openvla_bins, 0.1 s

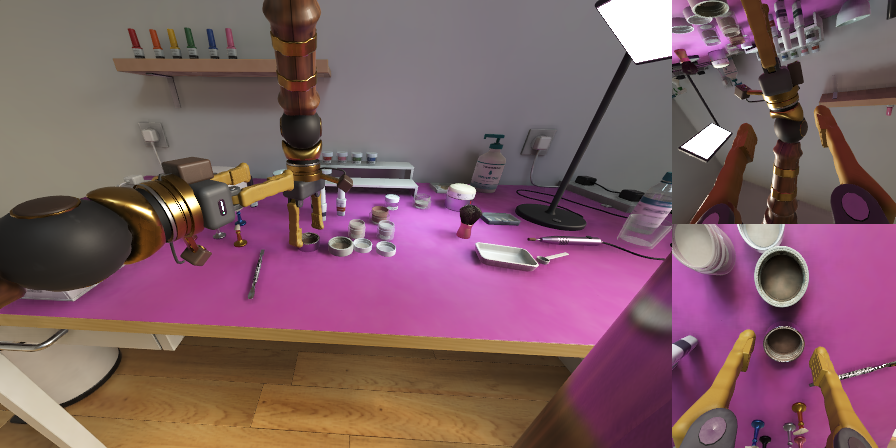R -63 15 491, -1 88 47, -46 41 -79, 69. L -113 -71 341, 46 -41 78, -89 -22 41, 73. Camera 283, 1 -88 -47

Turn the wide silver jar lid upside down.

128 130 129 128 128 128 176 128 128 128 128 128 128 186
